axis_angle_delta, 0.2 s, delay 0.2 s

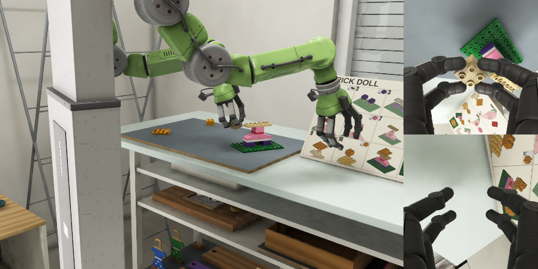R 522 -276 123, 40 -7 -92, 92 -4 40, 44, tips 18 -30 147, 18 30 146, -18 30 146, -18 -30 146. L 401 63 104, 33 -15 -93, 75 64 17, 13, tips 18 15 131, 18 -14 130, -18 -13 131, -18 13 131. Base. Camera -381 -1041 416, 49 83 -25, 86 -50 2

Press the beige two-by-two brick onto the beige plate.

right position: 0.1 -0.1 -0.1; rotation: 0.16 0.99 0.03 0.1; gripper: 4.4; thumb: 0.0 0.0 0.0; index: 0.0 0.0 0.0; middle: 0.0 0.0 0.0; ring: 0.0 0.0 0.0
left position: 8.7 0.6 1.7; rotation: 0.45 0.89 -0.07 17.0; gripper: 0.0; thumb: 0.0 -0.8 -0.5; index: 0.0 1.4 -0.8; middle: 0.0 1.5 -0.9; ring: 0.0 -1.4 -0.8
base: 0.0 0.0 0.0
